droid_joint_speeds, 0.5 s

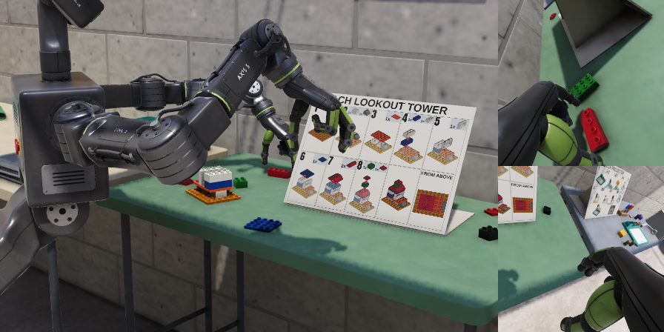R joints 103 76 -69 109 73 -98 51, 448 -407 249, 1 0 -100, 92 -39 1, 73, tips 15 3 125, 23 91 125, 6 91 125, -10 41 66, -22 39 59. L joints 83 35 -80 48 107 -64 -46, 649 244 40, -1 0 -100, -59 81 1, 56, tips 15 2 124, 15 -95 126, 6 -43 74, -10 -40 66, -21 -39 59. Torso joints 287. Base. Camera -160 -1637 564, 34 90 -25, 93 -36 -1

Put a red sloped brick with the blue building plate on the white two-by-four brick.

[0.00, 0.00, 0.00, 0.00, 0.00, 0.00, 0.00, 0.23, 0.000, 0.000, 0.000, 0.000, 0.000, 0.000, 0.000, 0.000, 0.000, 0.000, 0.000, 0.000, 0.000, 0.000, 0.000, -0.09, -0.02, 0.03, -0.03, -0.01, 0.09, -0.07, 0.49, 0.000, -0.008, 0.000, 0.000, 0.006, 0.000, 0.000, 0.000, -0.002, 0.000, 0.000, 0.000, 0.000, 0.000, 0.000, 0.000, 0.000, 0.000, 0.000]
